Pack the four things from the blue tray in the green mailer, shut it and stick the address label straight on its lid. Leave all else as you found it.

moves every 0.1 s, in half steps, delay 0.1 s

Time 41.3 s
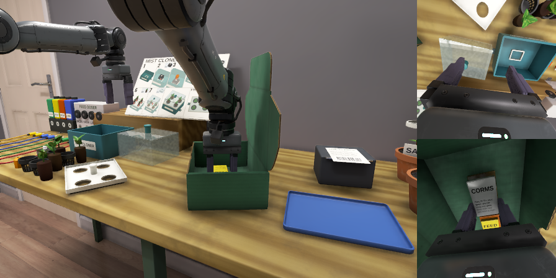C515 R507571404500600500400500498049e486477325 L419525474500600500415500553094e381477392

hold
hold
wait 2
R500478500 L504500499505506503460
R501454499 L509498498511512503460
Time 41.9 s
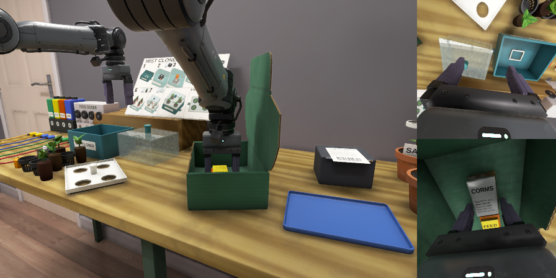C515 R507570404500600500400500498060e486477325 L419525474500600501415499553094e381477392

R502434496 L513496496518516505460
R500424492501502499500 L517496495522520507500
R501430477506502495500 L517496495524522508500
R504442456511500488470 L519496494524522508460
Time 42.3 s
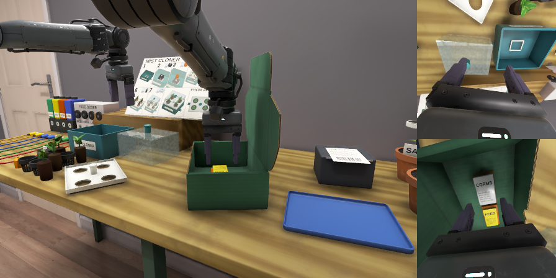C515 R508555403501600501400501499060e484477319 L422524474495599516424486563077e372477393

R505460434517502483500 L522494494524524508460
R506474420520502480500e536470372 L522494494524524508500
R505482410523502477500e560454369 L522494494525524507500
R507484408523500477500 L520494495525526507500
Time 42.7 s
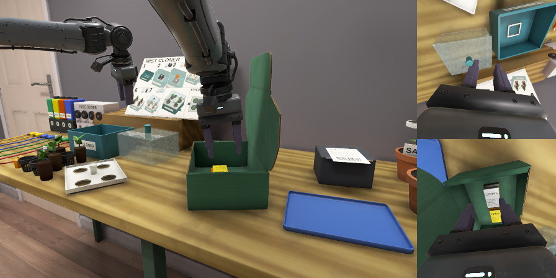C515 R509547388515598514401515501047e489474296 L427523472493593535438469572030e357473401

R511482407522496483500 L519494494522526507500
R518474412521490487500 L517494495519526507500
R523466415519482494500e551410404 L516496494519528507500
R530462420516476499500e564394413 L514496495519530507500
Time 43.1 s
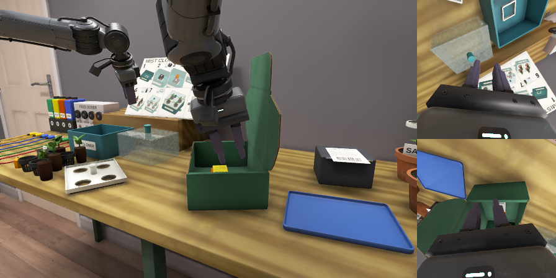C515 R512541367525592531404527500030e502459271 L431522471497585552455452576030e346463420

R533458425514472504500e580384431 L514496495518530505500
R535458434514470506500 L512498495515532505500
R547464450509472510500 L509500495511532503500
R558470472505472514500 L509500495508534503500
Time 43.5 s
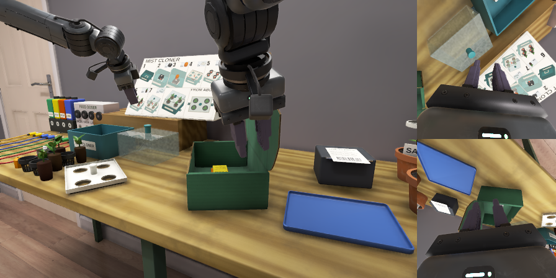C515 R519532352514588545405524482030e520433255 L434521471507577563476440576030e345449439

R570476497500472518500 L507500496505534503500
R578482516496472520500 L509500498503534500500
R581484524496474520500 L511500498499536499500
R579486523495476518500 L513498499496536498500
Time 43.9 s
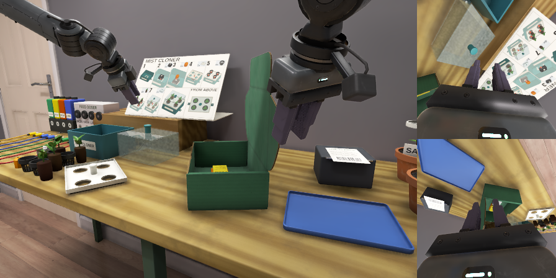C515 R535527352492589546408511461030e542415263 L436521470523575562497437578030e343441445

R565488519495482515500 L516498497493534501500
R547490514495486512500 L523498496490534501500
R525496507 L529496496487534504500e502482514
L534496496486532505500e517486519
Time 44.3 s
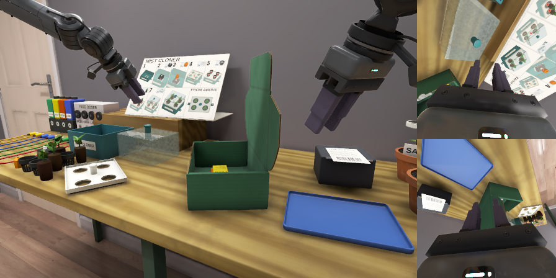C515 R548525356477588541413500450030e549414272 L440520469538579549518442579030e338437445

L541494495485532508500
L546494491484532509500
L551492492484530512500
L554492492484528515500
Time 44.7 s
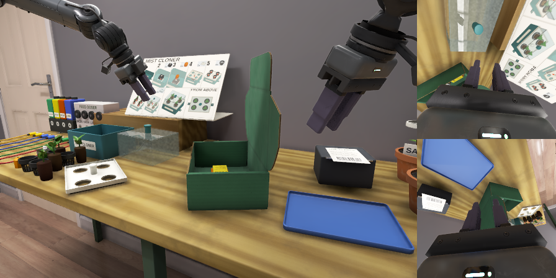C515 R548525356477588540414500450030e550415272 L450519468542586530541453578030e344435450

L559490491485528516500
L559490488485528516500
L560490486485526519500
L562488488485526522500
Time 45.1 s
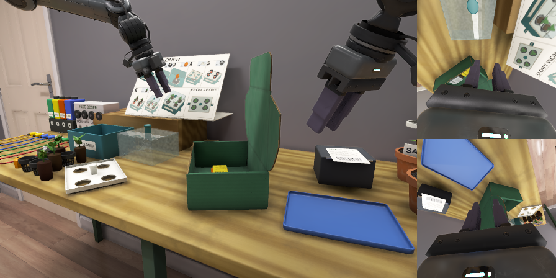C515 R548525356477588540413500450030e550415272 L463517466536593511562468572030e361436456

L564486488485526522500
L564488488485526522500
L563488487487524522500
L559488488488522519500e624458494
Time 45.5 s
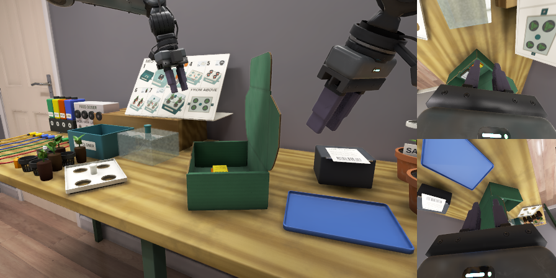C515 R548525356477588540413500450030e549415272 L477514463521598494579487560030e388434459

L547490490489518515500e605450492
L534490496492514512500e584458486
L517496498e549478491
L504500499
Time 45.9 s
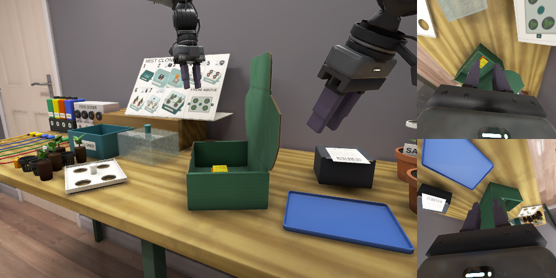C515 R548525356477588540413500450030e549415272 L487512461509598485586500550030e411424457

hold
L500500500
B500501499
B503504492
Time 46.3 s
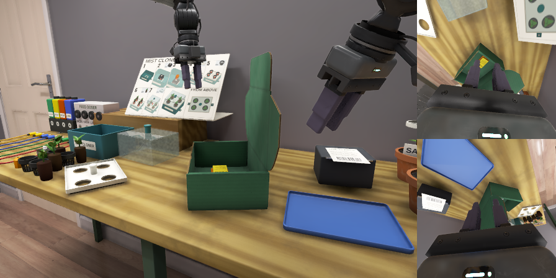C515 R548525356477588540413500450030e550415272 L487512461509598485586500550030e413424456

B509511479
B516520465
B522527452
B527532442
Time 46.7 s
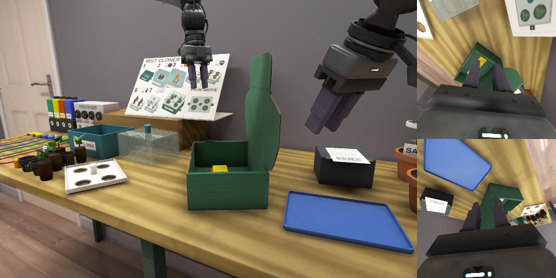C515 R546525353480588542410500457030e543415270 L493512463508598484590500543030e417424463

B531535434
B532537430
B532538429
B532537432
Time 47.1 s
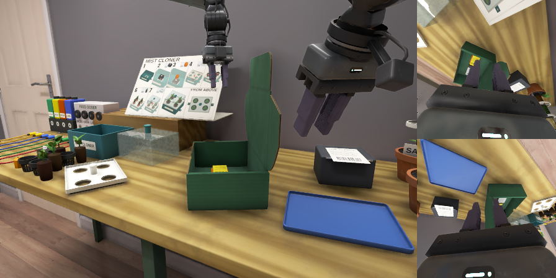C515 R540525349489588545403500476030e521415268 L511512467504598483597500524030e436424481

B529534437
B525529445
B520523456
B514516470
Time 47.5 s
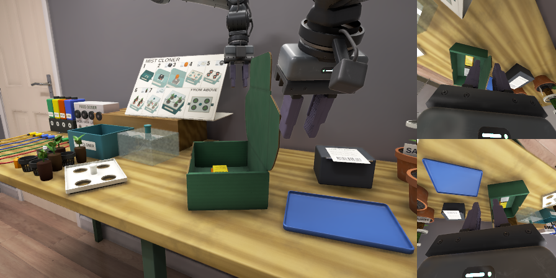C515 R534525346498588547400500495030e499415270 L527512468501598482600500506030e457424496

B507508484
hold
hold
hold
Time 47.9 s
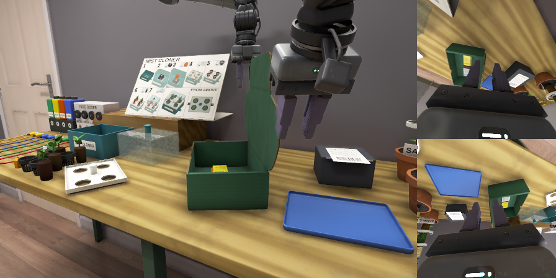C515 R533525345500588547400500499030e492415271 L531512467500598482600500501030e464424499

hold
hold
R500500518 L499508493
R499500538 L498518483
R497504551 L497526476
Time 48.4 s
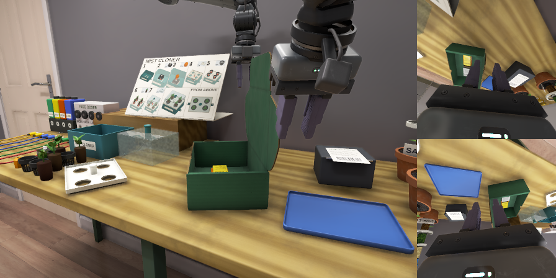C515 R533525346500588547400500499030e492416272 L531512466500598482600500501030e464424499

R497506554 L497530473
R499508549500498500500 L497528473
R499510541 L500524473
R501510531 L501520475
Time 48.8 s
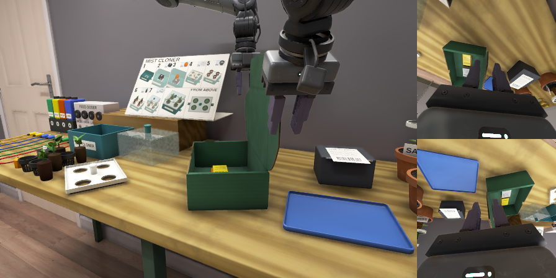C515 R532526358499588547400500498030e492427276 L530518461500598482600500501030e465427495

R499508523 L500516482
R499504511 L500508492
L500502497
hold
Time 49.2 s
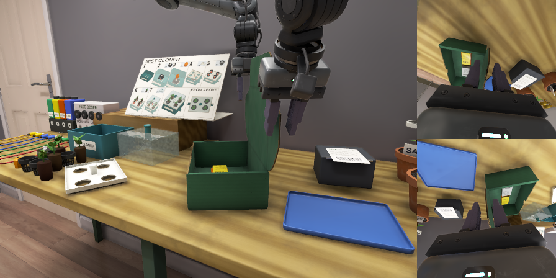C515 R532528363499588547400500498030e491432278 L530522457500598482600500501030e466429492

R500500500500500500470 L500500500500500500470
hold
hold
hold
hold
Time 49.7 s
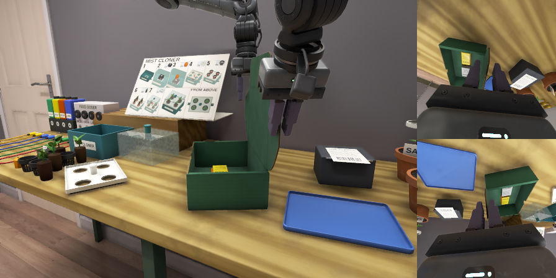C515 R532528363499588547400500498008e491432279 L530522457500598482600500501023e466429492

hold
hold
hold
R500500500501502499500 L500500500500498500500
R494500500500508497500 L494500500500492497500
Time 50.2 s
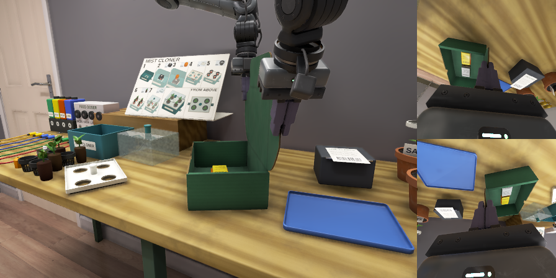C515 R532528363499588547400500498007e491432279 L530522457500598482600500501002e466429492

R487500501502516496500 L487500498500484494500
R477502502502526493500 L479502497500474494500
R471502504502532493500 L476502497499468493500
R470504505503534492500 L475504496498466491500
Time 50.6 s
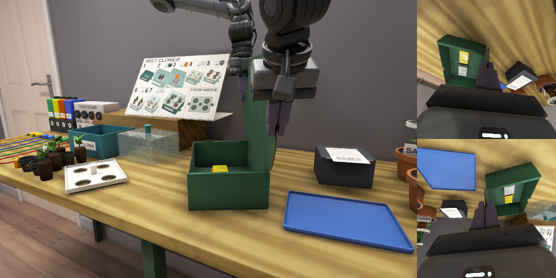C515 R529528363508588547401504510007e487430276 L528522456506598483599497514002e461432497

R470506508503536492500 L473504494498464491500
R471506510503536492500 L475504493496464493500
R471506513505536490500 L476504492496464493500
R471508513505536490500 L477506489495464491500
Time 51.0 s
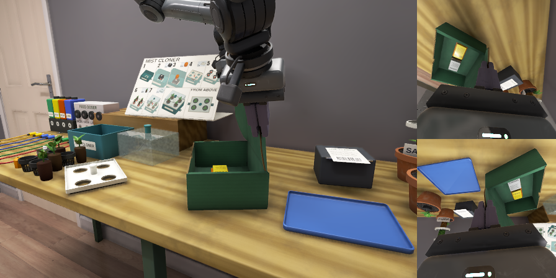C515 R523528364526586544407509537007e476431273 L522522456517597484591491540002e450438505

R472510514505536490500 L475506487495464491500
R474510515506536492500 L477506486493464493500
R475510517506536492500 L480508486493464493500
R476510516506536492500 L481508485493466493500
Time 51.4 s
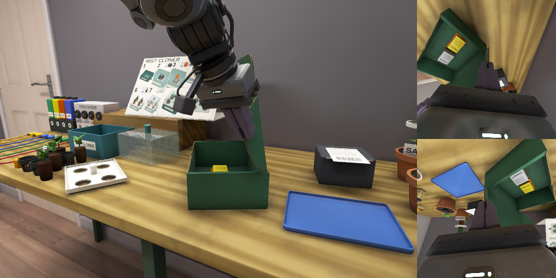C515 R517530366543582538422512561007e459439275 L517524454528595487576487564002e440444508

R476512518506536492500 L480508483492466491500
R478512520508536491500 L480508483492464491500e464518502
R479512521508536491500 L481508485491466492500
R482512522508534491500 L485510484491466492500
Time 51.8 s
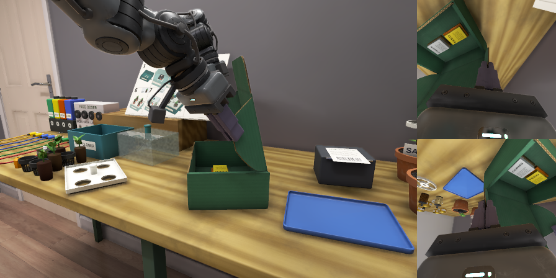C515 R512532370557577528443513581007e440449285 L513525451537592491554486583002e431448509

R483512523510534491500 L485510484489466491500
R483512523510534491500 L484510482489466491500
R486512526510534491500 L487508482489466491500
R489512526512534492500 L488508481488466492500
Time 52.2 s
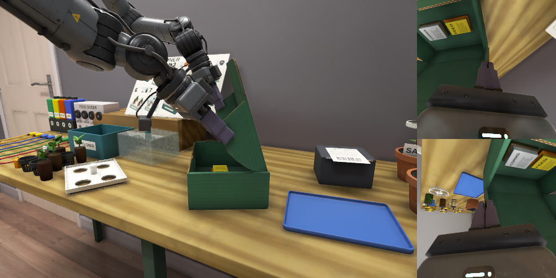C515 R509534374569571517468509594007e426457301 L509527447546589495529490595002e423453508

R489512526512534492500 L490508482488468492500
R487514525512532489500 L490510482488470489500
R487518525511528488500 L488514481488474487500e496502501
R486526523508518482500 L483520483491482481500
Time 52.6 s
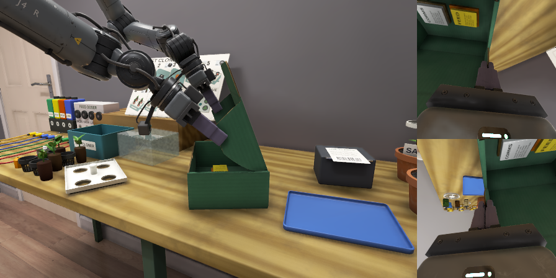C515 R506535377577564503494502600007e418461317 L507529444553585500502498600002e418456506

R480538526506510476500 L474532489496492474500
R472550522502502472500 L462546494500502470500
R465560521497496473500 L453558499507510472517
R468554518495494480500 L449560500508512479500
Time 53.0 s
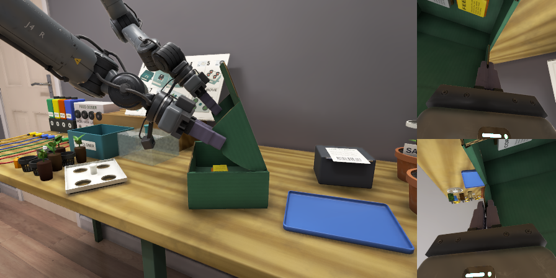C515 R506538378588547499503497600007e416463325 L507530442570572503491505599003e420455507

R474540515498494489500 L455554497506510489500
R474536513500496500500 L465540497503508497500
L497504503
hold
